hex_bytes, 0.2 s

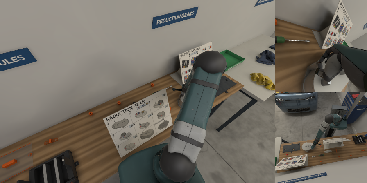R 354 776 625, 1 100 2, 41 -2 91, 0, tips 17 35 107, 19 55 109, 7 43 71. Base. Head -17 50. Camera 853, 0 76 64, 100 0 0

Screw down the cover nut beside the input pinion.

800800800800800800F4D7F77E38027FB8227FF800800800800800800800800
